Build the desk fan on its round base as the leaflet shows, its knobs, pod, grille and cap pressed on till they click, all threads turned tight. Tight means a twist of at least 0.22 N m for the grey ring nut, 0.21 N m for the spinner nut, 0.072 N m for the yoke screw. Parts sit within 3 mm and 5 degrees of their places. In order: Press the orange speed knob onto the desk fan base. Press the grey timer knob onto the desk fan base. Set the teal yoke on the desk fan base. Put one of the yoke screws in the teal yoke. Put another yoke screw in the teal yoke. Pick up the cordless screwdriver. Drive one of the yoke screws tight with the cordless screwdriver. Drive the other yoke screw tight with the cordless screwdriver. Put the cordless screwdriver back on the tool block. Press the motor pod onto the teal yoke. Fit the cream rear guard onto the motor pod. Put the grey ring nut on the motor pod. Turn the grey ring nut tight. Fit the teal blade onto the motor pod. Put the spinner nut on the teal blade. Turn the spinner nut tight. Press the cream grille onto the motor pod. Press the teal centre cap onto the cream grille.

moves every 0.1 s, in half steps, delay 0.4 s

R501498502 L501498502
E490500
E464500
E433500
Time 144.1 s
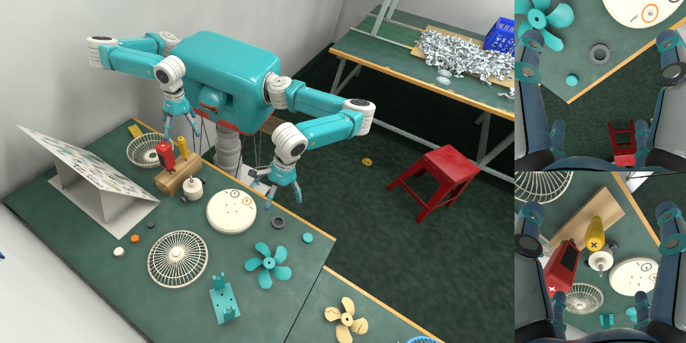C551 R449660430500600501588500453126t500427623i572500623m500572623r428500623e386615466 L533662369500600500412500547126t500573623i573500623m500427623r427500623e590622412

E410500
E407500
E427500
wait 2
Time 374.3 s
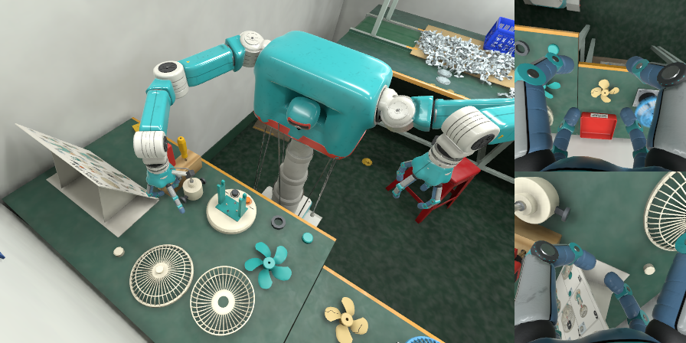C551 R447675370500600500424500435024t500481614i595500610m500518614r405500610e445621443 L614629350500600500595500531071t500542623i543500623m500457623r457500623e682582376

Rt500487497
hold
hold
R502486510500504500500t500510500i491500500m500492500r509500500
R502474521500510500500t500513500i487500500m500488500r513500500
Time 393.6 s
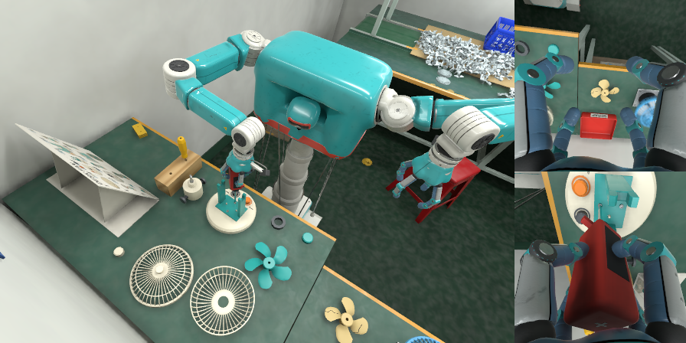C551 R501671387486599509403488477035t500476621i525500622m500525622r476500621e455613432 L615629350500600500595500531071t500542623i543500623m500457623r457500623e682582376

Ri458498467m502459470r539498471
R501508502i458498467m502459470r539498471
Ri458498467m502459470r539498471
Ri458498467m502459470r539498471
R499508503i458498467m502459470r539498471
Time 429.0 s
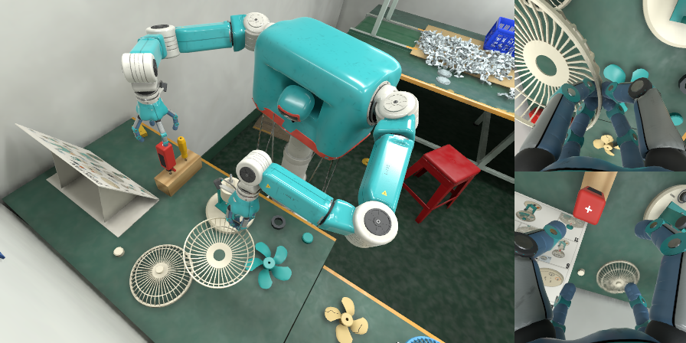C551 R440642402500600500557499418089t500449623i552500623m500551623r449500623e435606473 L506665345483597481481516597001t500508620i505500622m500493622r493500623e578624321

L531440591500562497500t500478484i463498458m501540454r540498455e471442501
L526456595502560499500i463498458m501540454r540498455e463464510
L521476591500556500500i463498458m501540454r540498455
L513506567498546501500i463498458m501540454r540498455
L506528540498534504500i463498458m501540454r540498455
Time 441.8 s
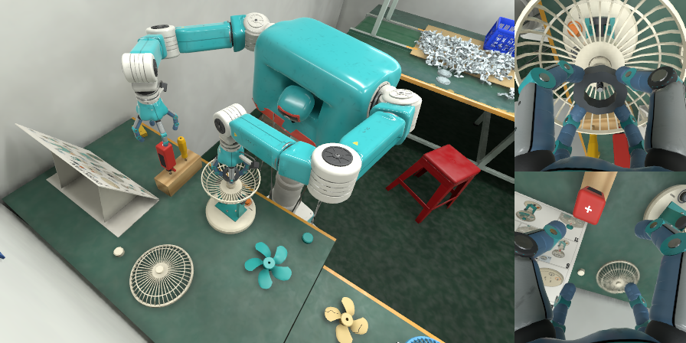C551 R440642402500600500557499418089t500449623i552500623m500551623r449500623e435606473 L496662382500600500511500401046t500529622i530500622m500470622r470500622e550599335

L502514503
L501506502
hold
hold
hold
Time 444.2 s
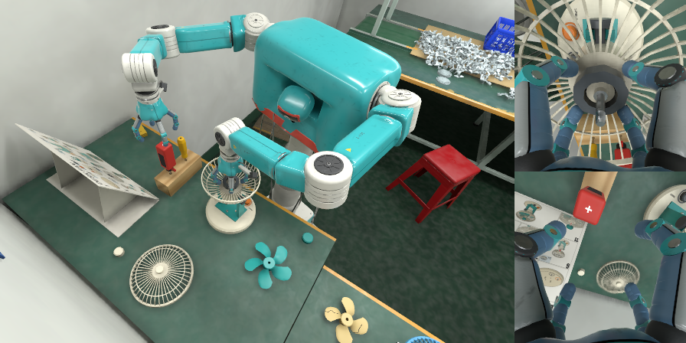C551 R440642402500600500557499418089t500449623i552500623m500551623r449500623e435606473 L495672382500600500513500401062t500538622i538500623m500462623r462500623e549604336

L501496502500394500500
L501498502500394500500
L501496502498396501500e500502500
L501496502500396500500
L501498502500396500500
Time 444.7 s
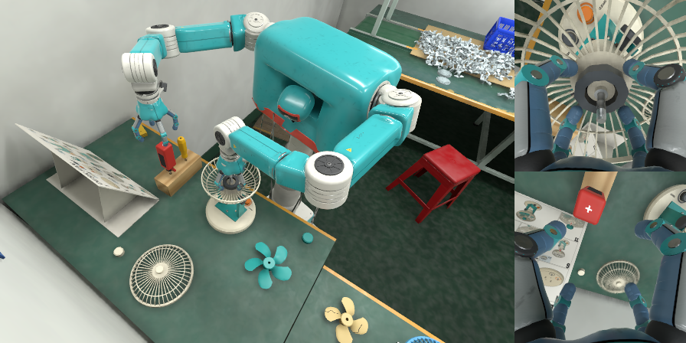C551 R440642402500600500557499418089t500449623i552500623m500551623r449500623e435606473 L496671382500600500585500447063t500539623i538500623m500462623r461500623e549604336

L503498500500394500500e502502499
L503498500500394500500
L501496502500396500500
L501498502500396500500
L501498502500396500500t500495500i496500501m500504501r505500500e502502499
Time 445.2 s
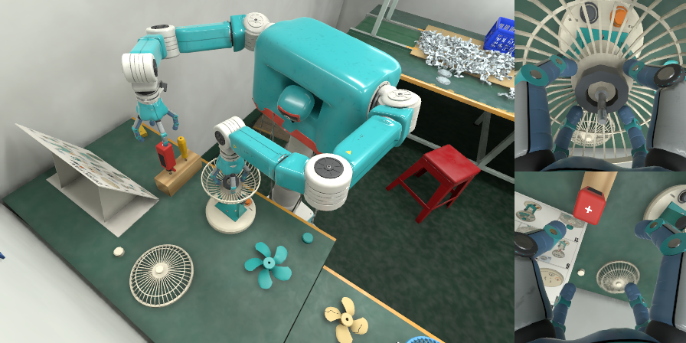C551 R440642402500600500557499418089t500449623i552500623m500551623r449500623e435606473 L496671382500600500591500541063t500539623i539500623m500462623r461500623e550605335

L501498502500396500500
L501496502498394501500t500495500i495500500m500505500r506500500
L501496502498394501500t500498500i497500500m500502500r502500500
L501498502500410500500t500492498i488500497m500511497r512500497
L501498502500486500500t500484495i478500493m500522493r522500492
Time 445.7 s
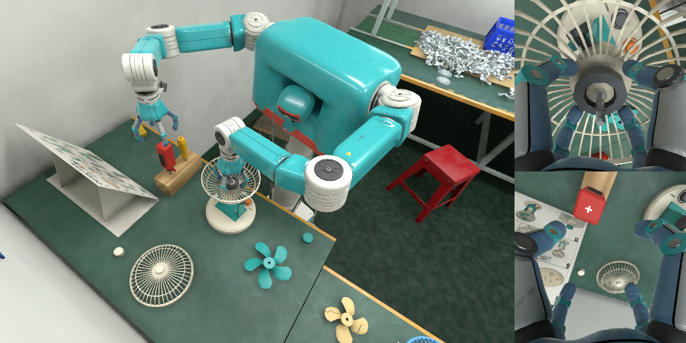C551 R440642402500600500557499418089t500449623i552500623m500551623r449500623e435606473 L496671382500600500517500599058t500535623i536500623m500464623r464500624e550606335

L501498502500566500500t500481493i474500489m500528489r527500489e498492501
L501496502501602502500t500501501i501500501m500500501r500500501
L501496502501610502500t500502501
L501496502500612500500t500502501i502500501
L501498502500610500500
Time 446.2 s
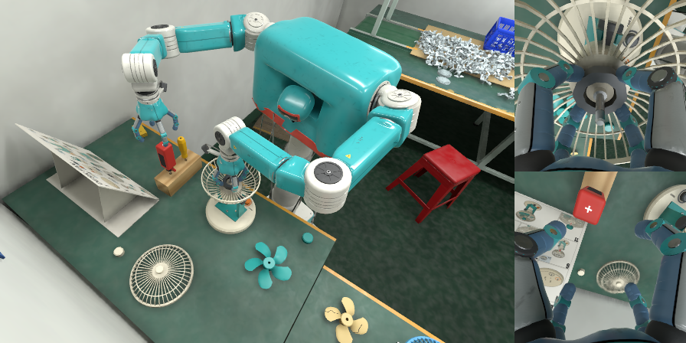C551 R440642402500600500557499418089t500449623i552500623m500551623r449500623e435605473 L496671382500600500483500599047t500529623i530500622m500469623r469500623e550607335

L501500502500610500500e497492502
L501498502498610501500m500502499r502500499
L501498502498610501500i499500500
L501498502500612500500t500499499m500503499r503500499
L501498502500612500500r503500499
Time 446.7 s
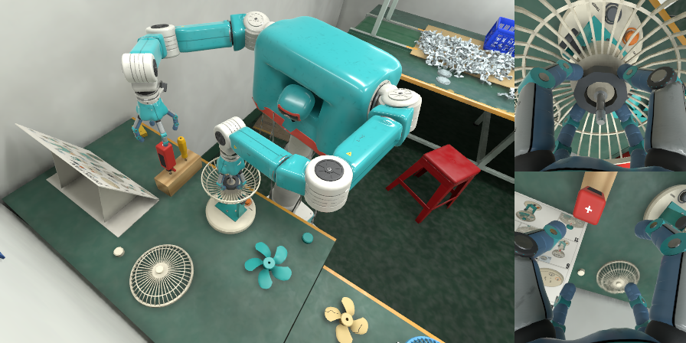C551 R440642402500600500557499418089t500449623i552500623m500551623r449500623e435605473 L496671382500600500576500565051t500532624i532500624m500467624r467500624e550606335

L501498502500610500500
L501498502500610500500r504500499e495492503
L501498502500610500500t500498500
L501496502498612501500
L501496502498612501500i499500499r504500499
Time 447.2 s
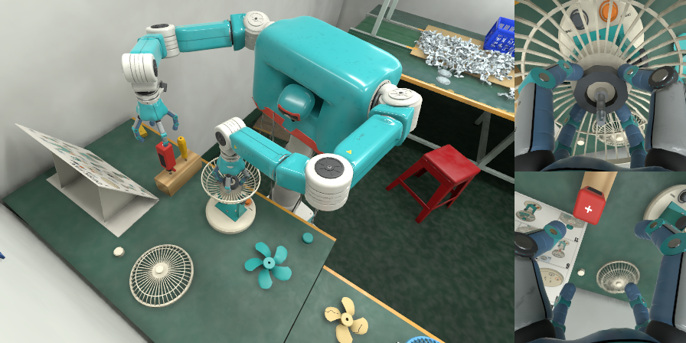C551 R440642402500600500557499418089t500449623i552500623m500551623r449500623e435605473 L496671382499600500595501468051t500532623i532500624m500468623r467500623e550605335

L500498503500610500500
L500498503500610500500t500497499m500503499
L501498502500612500500r504500499e497494502
L501496502500612500500i498500499
L501496502500610500500
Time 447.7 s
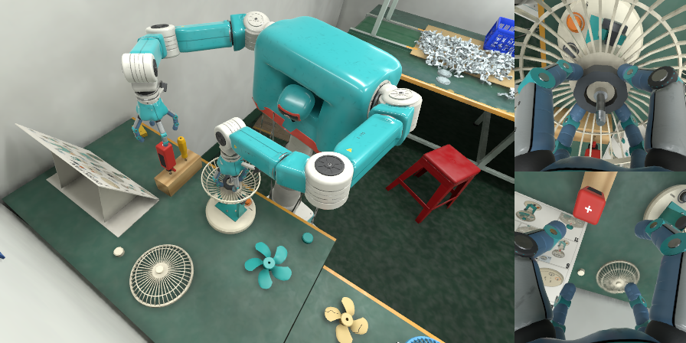C551 R440642402500600500557499418089t500449623i552500623m500551623r449500623e435605473 L496672382500600500521500402050t500532623i532500623m500468623r468500623e550604336

L501496502498610501500
L501498502498610501500i497500500m500503500
L501498502500610500500e498492501
L501496502500610500500
L501496502500612500500t500497499
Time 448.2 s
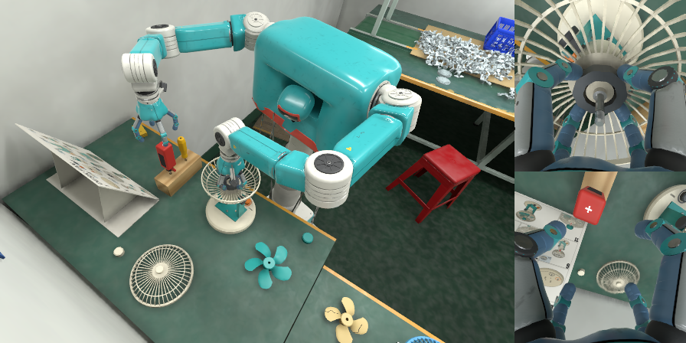C551 R440642402500600500557499418089t500449623i552500623m500551623r449500623e435606473 L496672382500600500427500432050t500532623i532500623m500468623r469500623e549603336

L501498502500612500500i496500499
L501498502500604500500m500504499
L501496502501564502500
L501496502501524502500
L501496502500504500500t500497500
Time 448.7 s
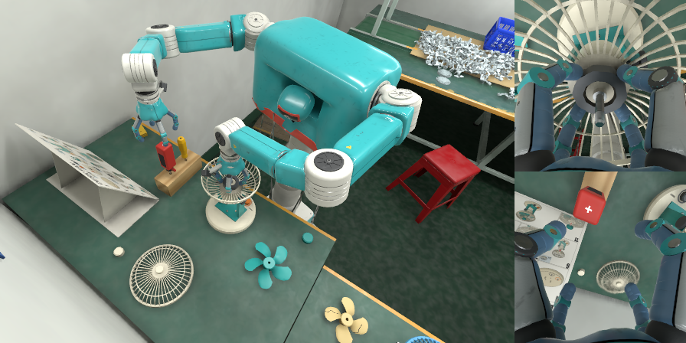C551 R440642402500600500557499418089t500449623i552500623m500551623r449500623e435606473 L496672382500600500404500528050t500531623i532500623m500468623r469500623e549602336

hold
Lt500502500i501500500m500499499r499500500
Lt500506500i505500500m500495500r495500500
Lt500508500i506500500m500494500r494500500
Li506500500r494500500
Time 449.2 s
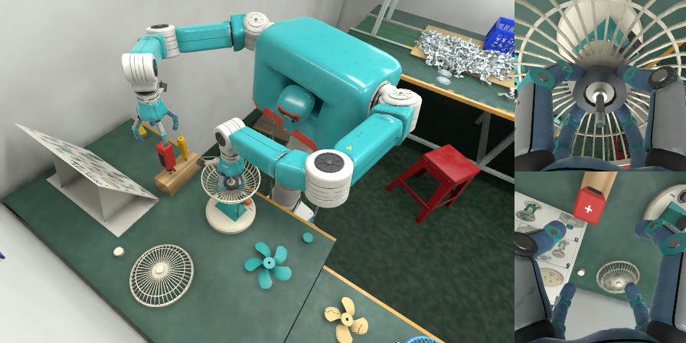C551 R440642402500600500557499418089t500449623i552500623m500551623r449500623e435606473 L496672382500600500416500555050t500531623i532500623m500468623r469500623e549602336

L501498502t500503500m500496500
Li502500500m500498500
L501498502500492500500
L501498502500454500500e498496501
L501498502500414500500
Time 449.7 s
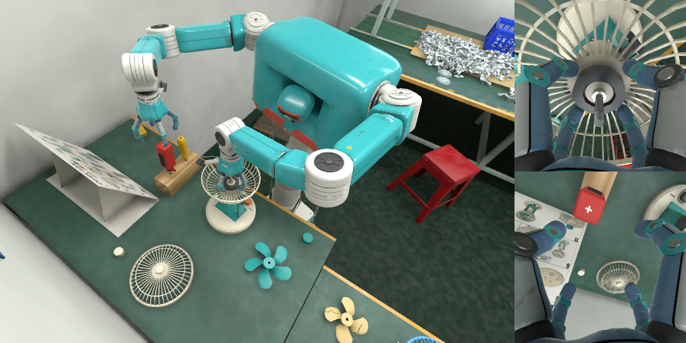C551 R440642402500600500557499418089t500449623i552500623m500551623r449500623e435606473 L496672382500600500416500554063t500539623i538500623m500462623r462500623e549602336

L503496500500394500500
L503498500500390500500
L501498502500390500500e500500500
L501498502500390500500
L501496502500388500500
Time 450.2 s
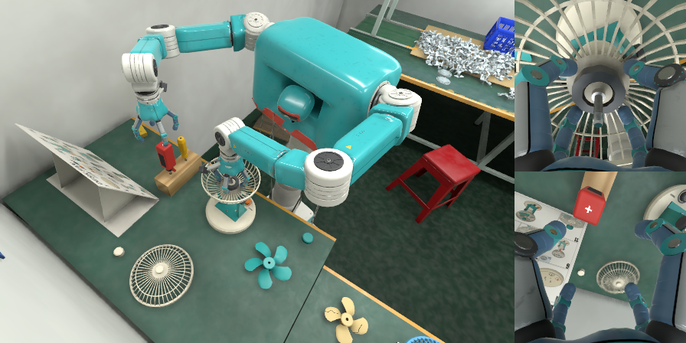C551 R440642402500600500557499418089t500449623i552500623m500551623r449500623e435606473 L495672382500600500400500504064t500539623i539500623m500462623r462500623e549602336

L501496502500388500500
L501498502500390500500e500498500
L501498502500390500500
L501496502500390500500
L503498500500390500500
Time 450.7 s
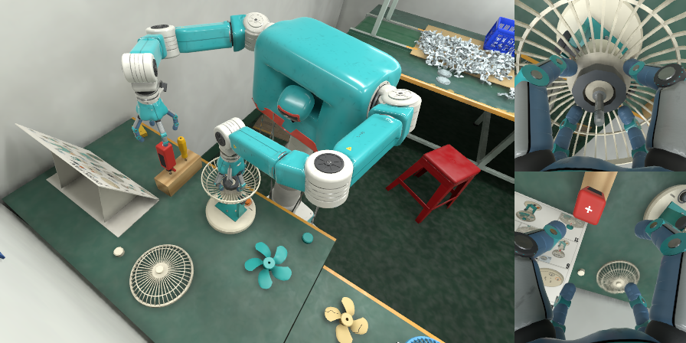C551 R440642402500600500557499418089t500449623i552500623m500551623r449500623e435606473 L495672382499600500446500416064t500539623i539500623m500462623r462500623e549603336

L503498500500390500500
L501498502500390500500
L501496502500390500500e500500500
L501496502500390500500
L501496502500388500500
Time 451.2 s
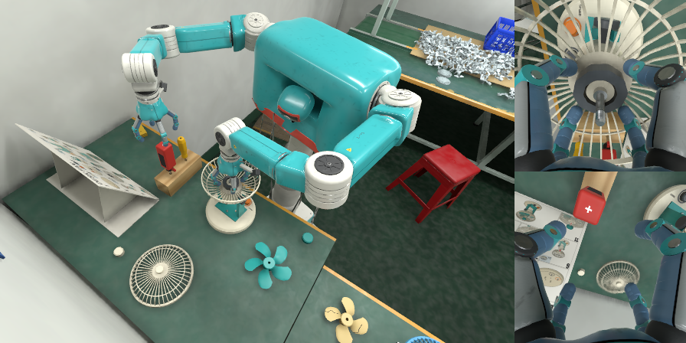C551 R440642402500600500557499418089t500449623i552500623m500551623r449500623e435606473 L496672382499600500544500410064t500539623i539500623m500462623r462500623e550604335

L501498502500388500500
L501498502500390500500e502502499
L501498502500390500500
L501498502500390500500
L503498500501390502500
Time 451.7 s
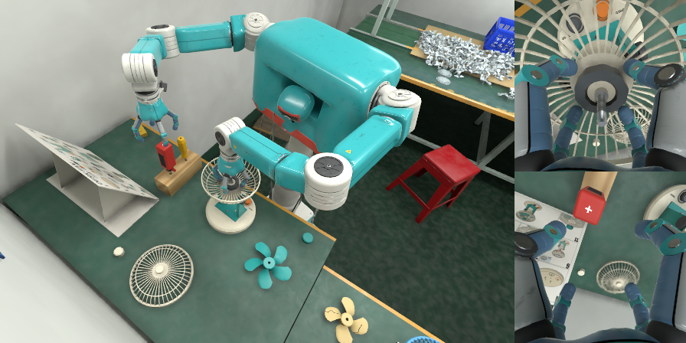C551 R440642402500600500557499418089t500449623i552500623m500551623r449500623e435606473 L495672382500600500600500493064t500539623i539500623m500462623r462500623e550605336

L503498500501390502500e502506499
L501496502500390500500t500495500i496500500m500504500r504500500
L501496502500390500500i495500500m500505500r505500500
L501498502500390500500t500495500i495500500m500505500e500504500
L503498500500388500500t500495500i495500500m500505500r505500500
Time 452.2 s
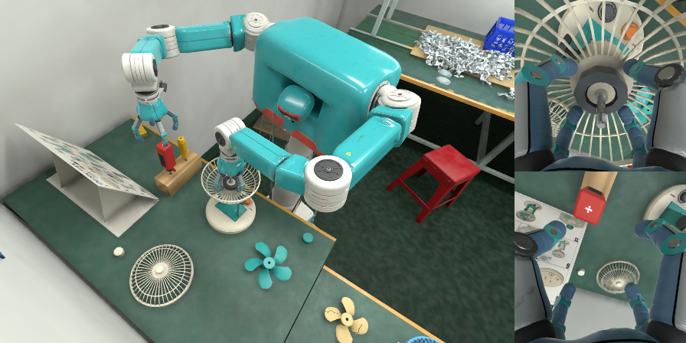C551 R440642402500600500557499418089t500449623i552500623m500551623r449500623e435606473 L496672382499600500558500582064t500539623i539500623m500462623r462500623e550607335

L501496502500404500500t500491498i489500497m500512497r511500497
L501498502500482500500t500498500i498500500m500502500r503500500
L501498502500564500500t500495498i493500498m500508498r508500498
L501498502500602500500t500492498i490500497m500512497r512500497
L501498502500610500500r511500497e497490502
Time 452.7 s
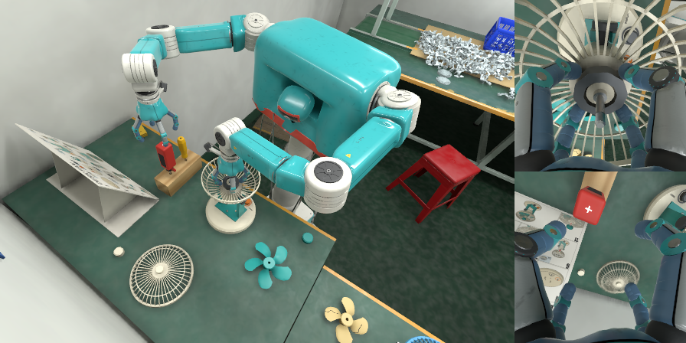C551 R440642402500600500557499418089t500449623i552500623m500551623r449500623e435606473 L496672382500600500463500593051t500532623i532500623m500467623r467500623e550608335

L501498502500610500500t500493498i491500498m500511497
L501498502500610500500t500494498i492500498m500509497r509500497
L501496502501612502500t500495499i494500499m500508498r507500498
L501496502501612502500t500496499i495500499m500507498e498492501
L500498503498610501500
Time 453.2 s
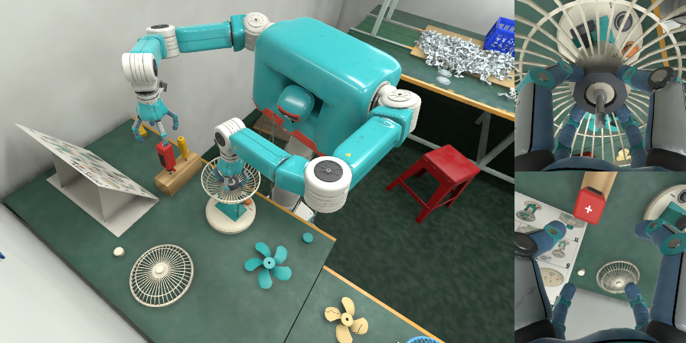C551 R440642402500600499557499418089t500449623i552500623m500551623r449500623e435605473 L496672382500600500543500590049t500531623i531500622m500468623r468500623e550607335

L500498503498610501500r506500499
L500498503500610500500m500506499
L500498503500612500500
L500498503500612500500m500506498r507500498
L500498503500610500500e497492502
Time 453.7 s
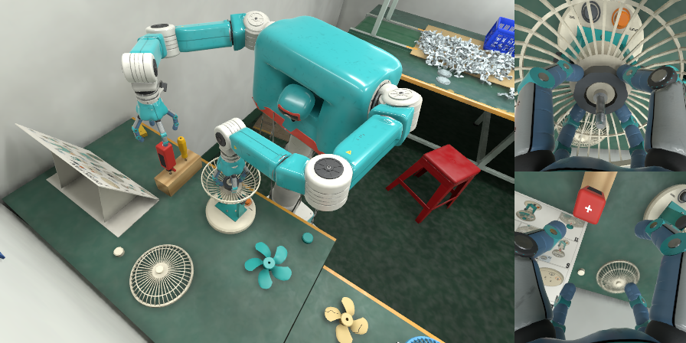C551 R440642402500600500557499418089t500449623i552500623m500551623r449500623e435605473 L496672382499600500600501509049t500531623i531500623m500468623r468500623e550605335

L500498503500610500500
L500498503500610500500
L500498503500612500500t500494498i493500498m499507498r508500498
L500498503501612502500t500493498i492500498m499508498
L500498503501610502500e498494501
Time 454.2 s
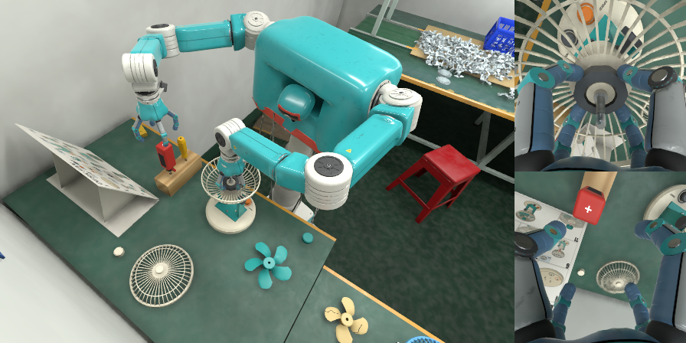C551 R440642402500600500557500418089t500449623i552500623m500551623r449500623e435605473 L496672382500600500559500419049t500532623i531500623m500469623r468500623e549604336

L500496503500610500500i491500498m499509498r509500498
L501496504498610501500
L501498504501610502500
L500498503501612502500
L500498503500612500500
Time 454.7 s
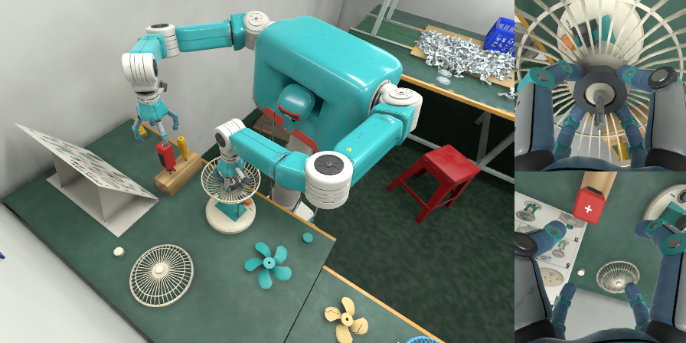C551 R440642402500600500557499418089t500449623i552500623m500551623r449500623e435605473 L496672382500600500460500408049t500531623i531500623m500468623r469500623e549603336

L501498504500610500500t500494498i492500498m500508498r507500498e495494503
L502498503500610500500t500495498i493500498
L502496503500612500500m500507498r506500498
L501496502500604500500t500495499m500508498r507500498
L501498502500564500500t500493498i490500497m500511497r510500497
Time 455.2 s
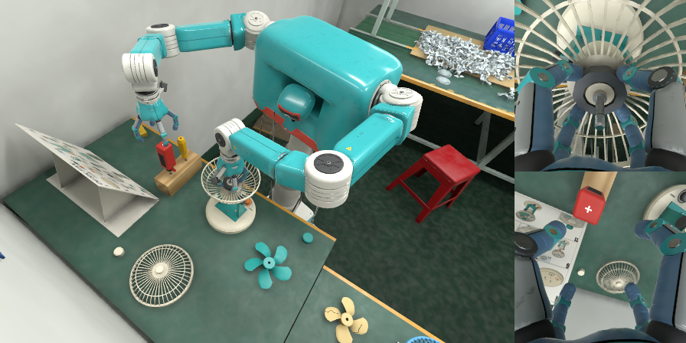C551 R440642402500600500557499418089t500449623i552500623m500551623r449500623e435605473 L496673382500600500401500487049t500531623i531500623m500468623r469500623e549602336

L501496502500524500500t500492498i488500497m500513497r512500497
hold
Li489500497m500512497r511500497
Lt500495499i492500498m500508498r508500498
Lt500498499i497500499m500503499r503500499
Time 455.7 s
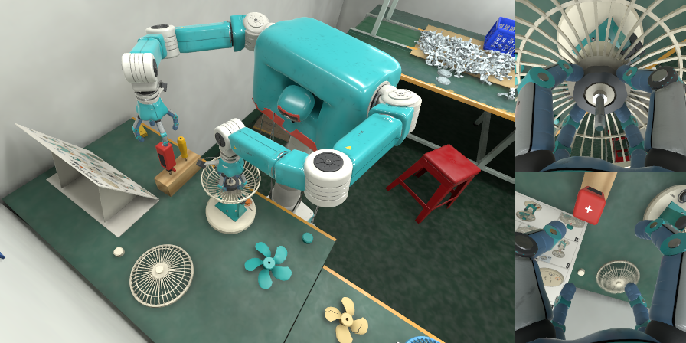C551 R440642402500600500557499418089t500449623i552500623m500551623r449500623e435606473 L496673382500600500416500554049t500531623i531500623m500469623r469500623e549602336

Lt500501500i501500500m500499500r499500500
Lt500502500i502500500m500498500r498500500
Lt500503500i503500500m500497500r497500500
L501498502t500504500i504500500m500496500r496500500
Lt500505500i505500500m500495500r495500500
Lt500504500
Li503500500
hold
L501498502500492500500t500501500
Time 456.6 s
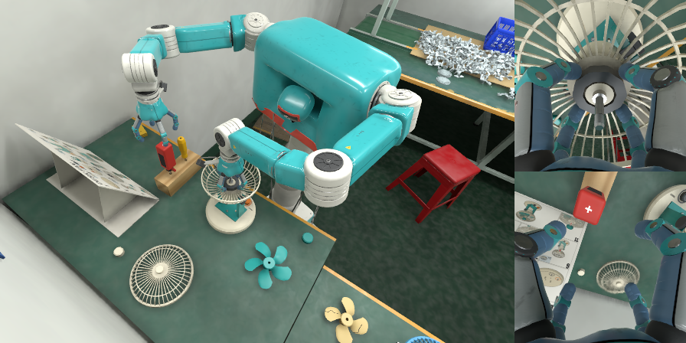C551 R440642402500600500557499418089t500449623i552500623m500551623r449500623e435606473 L495672382500600500416500554057t500535623i535500623m500464623r465500623e549602336

L501498502500454500500e500496500
L501496502500412500500
L503496500500394500500
L503498500500390500500
L501498502498390501500e500500500
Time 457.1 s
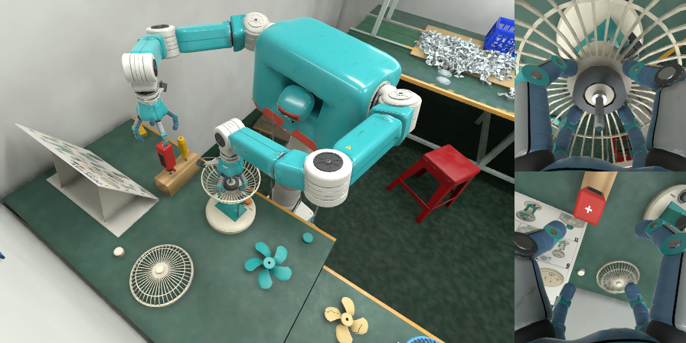C551 R440642402500600500557499418089t500449623i552500623m500551623r449500623e435606473 L495673382500600500413500549063t500538623i538500623m500461623r462500623e549602336

L501496502498390501500
L502496503500390500500
L501498502500388500500
L501498502500388500500e502502499
L501498502500390500500
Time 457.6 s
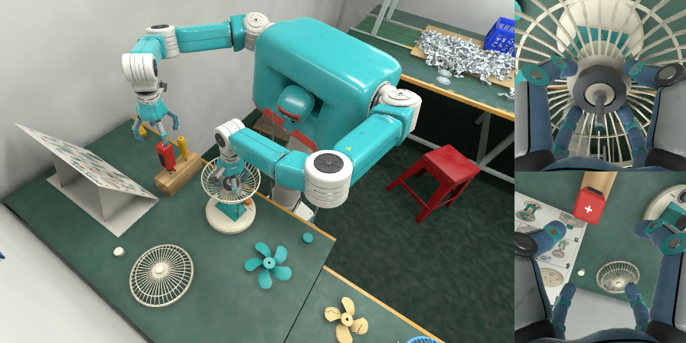C551 R440642402500600500557500418089t500449623i552500623m500551623r449500623e435606473 L495673382499600500411499454064t500539623i538500623m500461623r462500623e549602336

L501496502500390500500
L501498502500390500500e500502500
L503498500500390500500
L501496502500390500500
L501496502500390500500
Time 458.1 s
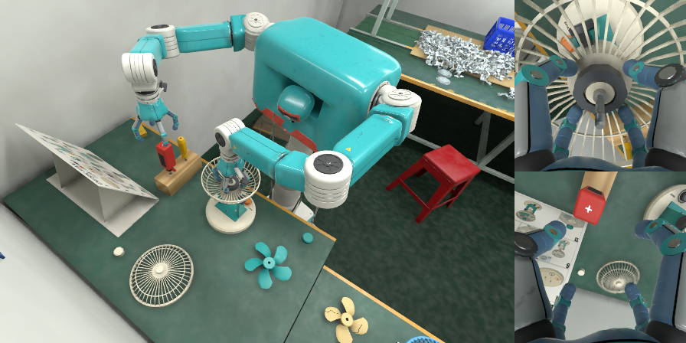C551 R440642402500600500557499418089t500449623i552500623m500551623r449500623e435606473 L495673382500600500495500400064t500539623i538500623m500461623r462500623e549604336

L501498502500390500500e502502499
L501498502500388500500
L501496502500388500500
L501498502500390500500
L501498502500390500500
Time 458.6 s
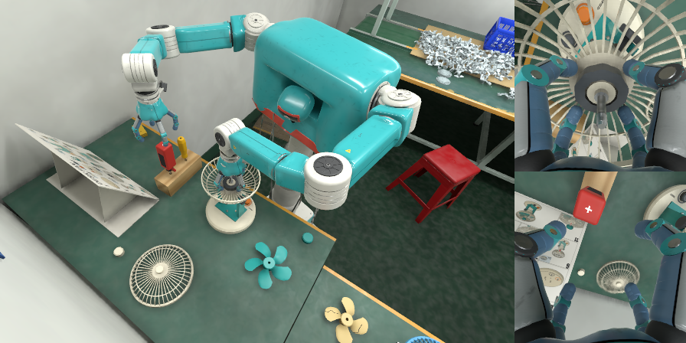C551 R440642402500600500557499418089t500449623i552500623m500551623r449500623e435606473 L496672382500600500583500444064t500539623i538500623m500461623r462500623e549605336

L503498500500390500500e502502499
L503496500500390500500
L501496502498390501500
L501498502500390500500t500496500i496500500m500504500r504500500
L501498502501390502500t500495500i495500500m500505500e502506499
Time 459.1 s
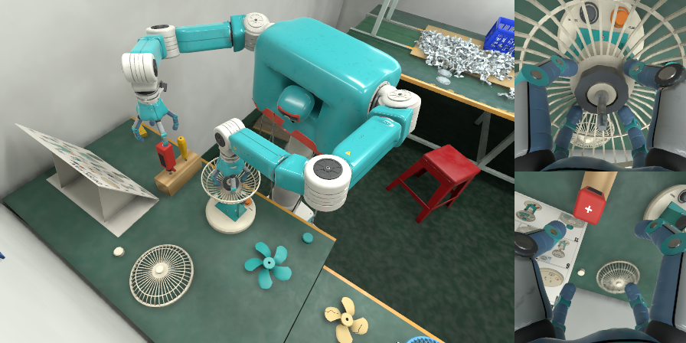C551 R440642402500600500557499418089t500449623i552500623m500551623r449500623e435606473 L495673382500600500590500543064t500539623i538500623m500461623r462500623e550606336

L501498502500388500500m500505500r505500500
L501496502500388500500t500496500i495500500m500505500r505500500
L501498502500404500500t500496499i494500499m500506498r506500499
L503498500500482500500t500486496i481500494m500520493r519500494
L501498502500564500500t500479492i470500487m500531486r530500487e497492502
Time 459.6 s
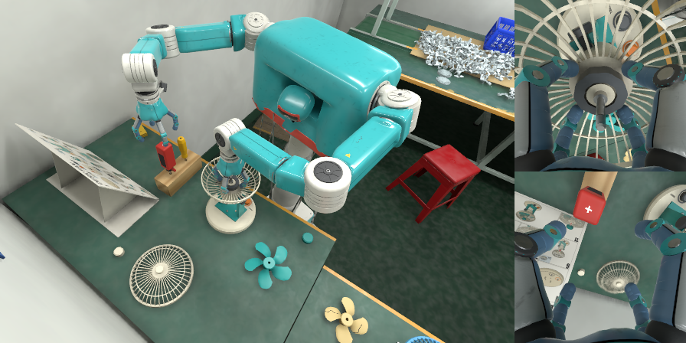C551 R440642402500600500557500418089t500449623i552500623m500551623r449500623e435606473 L495673382499600500509500600057t500535623i535500623m500465623r464500623e550608335

L502496503498604501500t500486495i479500492m500522492r522500492
L502496503498610501500t500489496i483500494m500518494r518500494
L501496502500610500500t500492498i487500496m500515496r514500496
L501496502500612500500t500493498i489500496m500513496r512500496
L501496502500612500500t500494498i490500497m500511497r511500497e499486498
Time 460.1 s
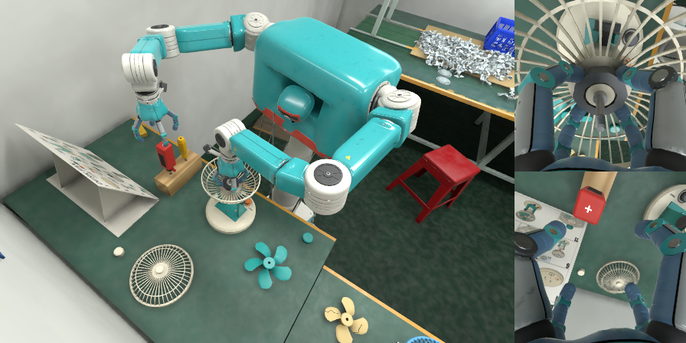C551 R440642402500600500557499418089t500449623i552500623m500551623r449500623e435605473 L496673382500600500493500600046t500530622i529500622m500470622r469500622e550608335

L501496502500610500500t500495498i491500497m500510497r509500497
L501496502500610500500i492500498m500509498r509500498
L501498502500610500500t500495499
L501498502500610500500t500494498i490500497m500511497r511500497
L500498503500612500500t500493498e500488500
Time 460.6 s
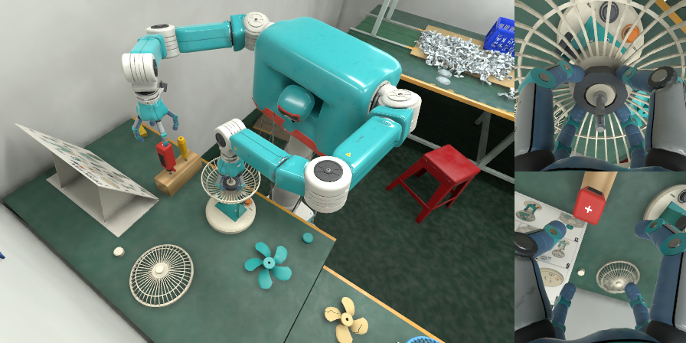C551 R440643402500600500557500418089t500449623i552500623m500551623r449500623e435606473 L496673382500600500582500557048t500530622i530500622m500469623r469500623e550606335

L500498503500612500500
L500496503498610501500
L500496503500610500500
L500498503500610500500
L500498503500610500500
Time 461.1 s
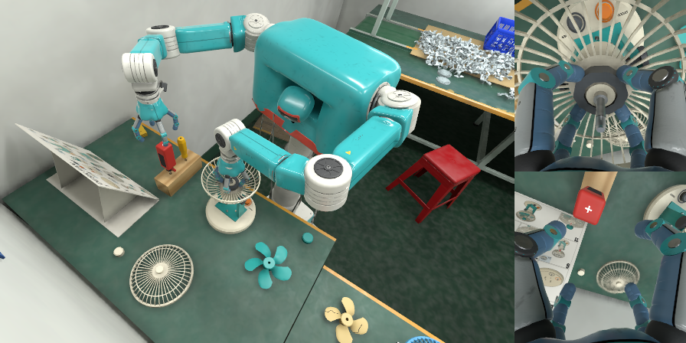C551 R440642402500600500557499418089t500449623i552500623m500551623r449500623e435606473 L496673382500600500591500458048t500531622i530500623m500469623r469500623e549604336

L500496503501612502500e497490502
L500496503500612500500
L500498503500610500500t500494498i490500497m500509497r509500497
L500498503500610500500
L500496503501612502500
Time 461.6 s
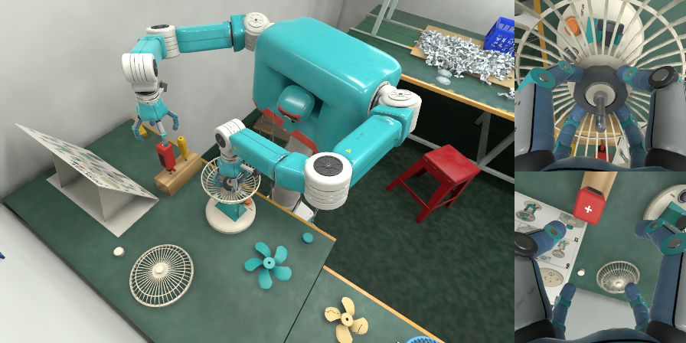C551 R440642402500600500557500418089t500449623i552500623m500551623r449500623e435606473 L496673382500600500511500401048t500531622i530500623m500469623r469500623e549603336

L501496504501612502500i489500497m500511497r510500497
L501498504498610501500t500493498i488500496m500512496r511500497e500494500
L501498504498610501500r512500497
L501496504500610500500
L500496503500610500500
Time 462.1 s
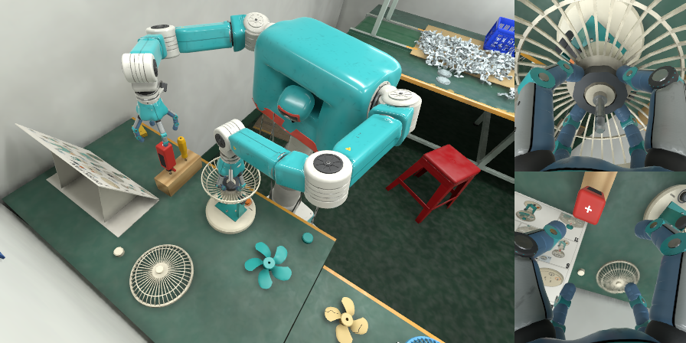C551 R440642402500600500557500418089t500449623i552500623m500551623r449500623e435606473 L496673382500600500420500440048t500530622i530500623m500469623r469500622e549603336

L501498502500604500500e498494501
L502496503500566500500
L502496503500524500500
Li489500497m500511497r511500497
hold
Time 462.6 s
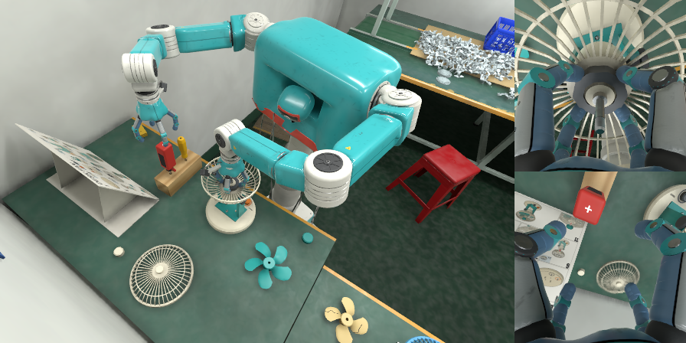C551 R440642402500600500557500418089t500449623i552500623m500551623r449500623e435606473 L496673382500600500407500537048t500530622i530500622m500469622r469500623e549602336

Lt500496499i492500498m500508498r508500498
Lt500498499i497500499m500503499r503500499
Lt500501500i501500500m500499500r499500500
Lt500502500i502500500m500498500r498500500
Lt500503500i503500500m500497500r497500500
Lt500504500i504500500m500496500r496500500
Lt500505500i506500500m500495500r495500500
L500498500i504500500r495500500
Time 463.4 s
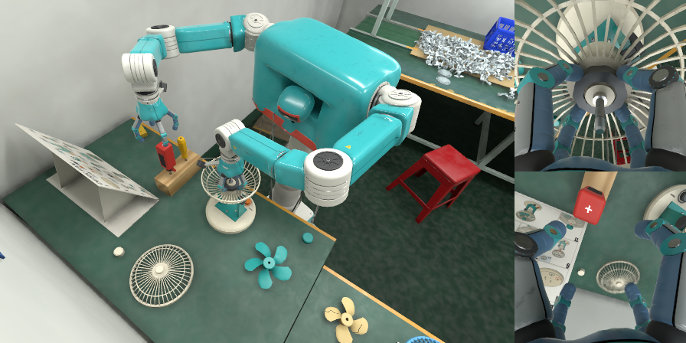C551 R440642402500600500557499418089t500449623i552500623m500551623r449500623e435606473 L496673382500600500416500554050t500531622i532500623m500468623r468500623e549602336

Lt500503500i503500500
hold
L501498502500492500500t500501500
L501498502500456500500t500501501
L501496502500416500500
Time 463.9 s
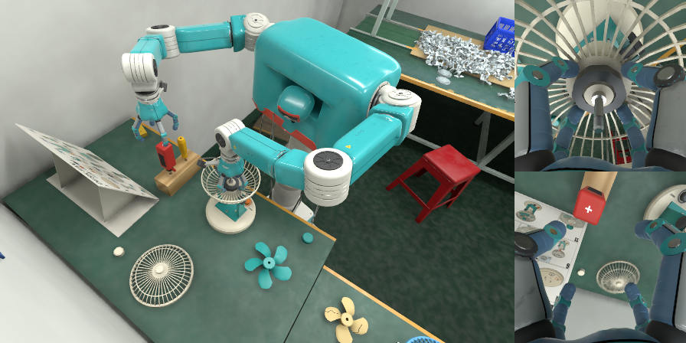C551 R440642402500600500557499418089t500449623i552500623m500551623r449500623e435606473 L495673382500600500416500554061t500537622i538500623m500463623r463500623e549602336

L501496502500396500500
L503498500500392500500
L503498500500392500500e500498500
L501496502500392500500
L501496502500392500500
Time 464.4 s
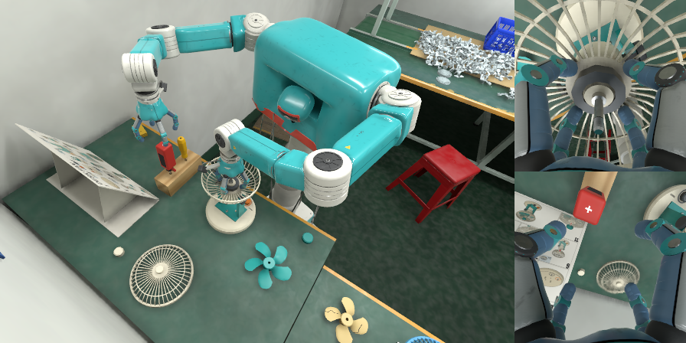C551 R440642402500600500557499418089t500449623i552500623m500551623r449500623e435606473 L495673382500600500401500515063t500539623i538500623m500462623r461500623e549603336

L501498502500392500500
L502498499500392500500
L501498502500392500500e500498500
L501498502500392500500
L501496502500394500500
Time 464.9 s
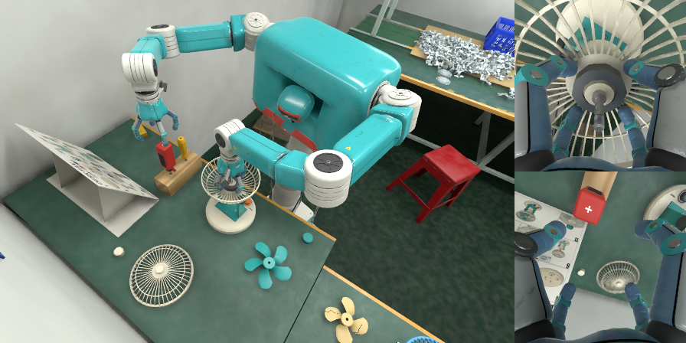C551 R440642402500600500557499418089t500449623i552500623m500551623r449500623e435606473 L496673382499600500435500424064t500539623i538500623m500462623r461500623e549603336

L501498502500392500500
L501498502500392500500
L501496502500392500500e500502500
L501496502500392500500t500496500i496500501m500504501r504500501
L503498500500392500500t500495500
